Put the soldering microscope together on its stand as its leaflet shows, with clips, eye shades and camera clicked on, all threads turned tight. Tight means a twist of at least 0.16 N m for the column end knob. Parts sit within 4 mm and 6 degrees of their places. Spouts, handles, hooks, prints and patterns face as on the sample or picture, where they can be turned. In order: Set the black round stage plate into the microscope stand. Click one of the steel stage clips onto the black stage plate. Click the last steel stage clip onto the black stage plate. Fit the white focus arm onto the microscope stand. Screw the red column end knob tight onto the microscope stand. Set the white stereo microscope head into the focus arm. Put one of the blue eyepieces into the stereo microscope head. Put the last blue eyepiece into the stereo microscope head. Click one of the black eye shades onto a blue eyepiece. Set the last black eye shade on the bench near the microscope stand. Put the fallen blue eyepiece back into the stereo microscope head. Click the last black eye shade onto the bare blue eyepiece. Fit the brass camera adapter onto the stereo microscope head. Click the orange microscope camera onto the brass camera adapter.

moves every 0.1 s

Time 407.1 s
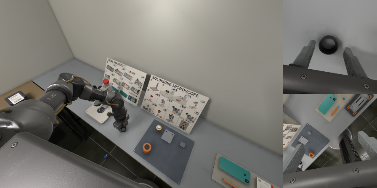C548 R626569277500600500534500406110e640498217 L468701348500600502557498582058e421592344 E520548

L501470502510519496500
L501470503511522497500
L499470503512523498500
L498471504512522498500
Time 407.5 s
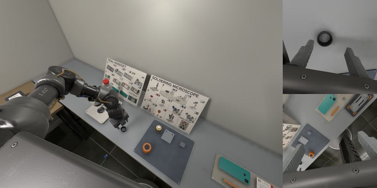C548 R626570277500600500534500406110e640498217 L468690349506599515576486563064e413584345 E520548

L494476504511519498500
L489480505511518499500
L483483507512519501500
L479482508513520501500
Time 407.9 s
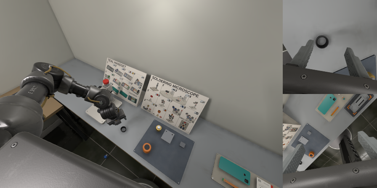C548 R626570277500600500534500406110e640498217 L464682351513595527589477539064e403579343 E520548

L478481509514521502500e462487484
L478479508515521502500e460486481
L481477508516521503500e462488479
L482475508516521504500
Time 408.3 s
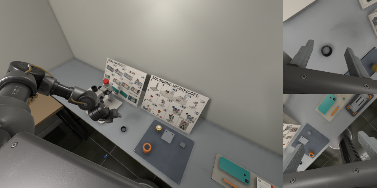C548 R626569277500600500534500406110e640498217 L457674354520589540596475509064e389574336 E520548

L483474507517521505500
L484474507517521505500
L484474506518520506500
L485473507518519507500
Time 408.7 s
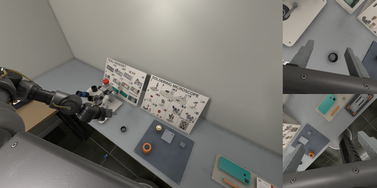C548 R626569277500600500534500406110e640498217 L450664357526581553596483478064e375571325 E520548

L486474506517517507500
L488476506515515507500
L490479504511510505500
L492483504507506503500
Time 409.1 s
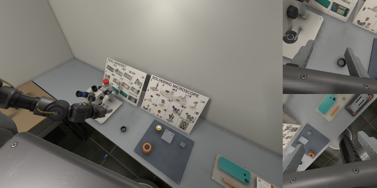C548 R626569277500600500534500406110e640498217 L446656359530573561591496459064e367569316 E520548

L495489502503503501500
hold
hold
hold
hold
